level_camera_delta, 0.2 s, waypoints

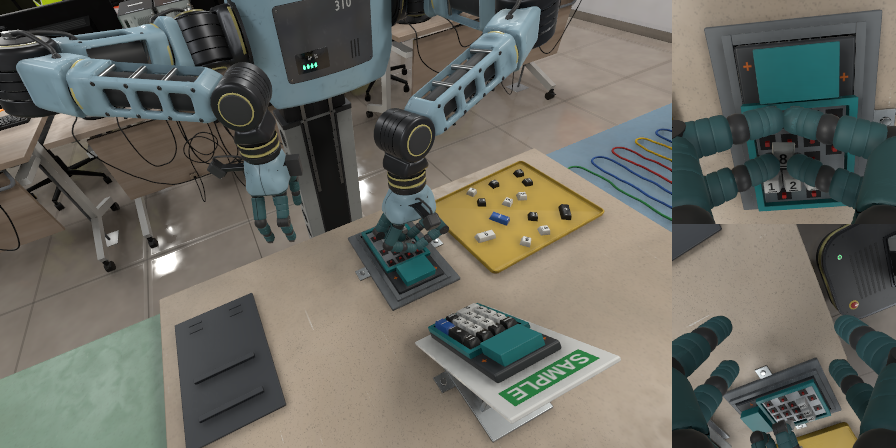R -146 408 425, 0 100 0, 4 0 100, 70, tips 19 -43 131, 19 43 131, -19 43 131, -19 -43 131. L 75 497 403, 5 99 -16, -95 0 -30, 0, tips 19 6 109, 19 -7 108, -19 -10 109, -19 10 109. Base. Camera 543, -9 72 69, 99 13 0

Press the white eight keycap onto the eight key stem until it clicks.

R500500500t500499499i500501500m500500500r500500500 L496502497500490500501t500500500i500501499m500503499r500497499 B500500500
